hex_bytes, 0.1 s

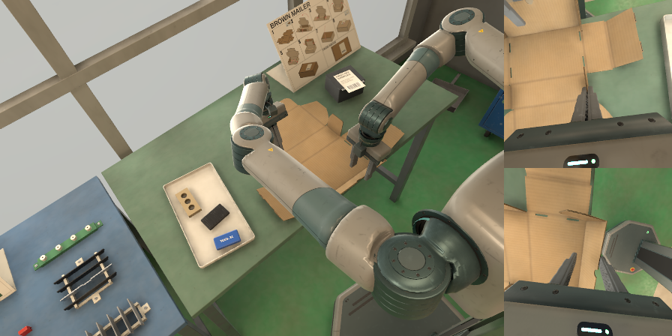R 242 953 639, -1 100 3, 57 3 -82, 55. L -23 958 750, 21 92 -33, -82 -1 -57, 2. Base. Camera 1869, -10 81 58, 99 13 0

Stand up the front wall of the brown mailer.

8037FC80E80080080093F800800800800800800FFB800800800
